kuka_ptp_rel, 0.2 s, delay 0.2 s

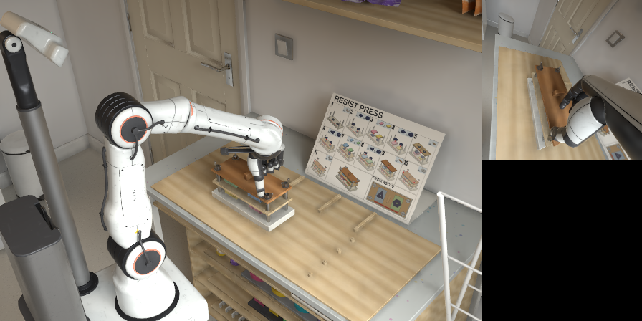R joints 1 -1 123 30 53 -99, 520 114 148, 0 0 -100, 56 83 0, 32, tips 19 28 177, 22 101 178, 9 61 105, -14 57 94, -30 56 84. Torso joints 495. Base. Camera -288 -1033 1185, 45 70 -56, 82 -58 -5

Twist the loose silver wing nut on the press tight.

PTP_REL {A1 2.69, A2 1.43, A3 -1.69, A4 -0.64, A5 2.16, A6 -2.65}
GRIP(25.8)
SET_thumb({thumb_x 0.2, thumb_y 1.9, thumb_z 0.4})
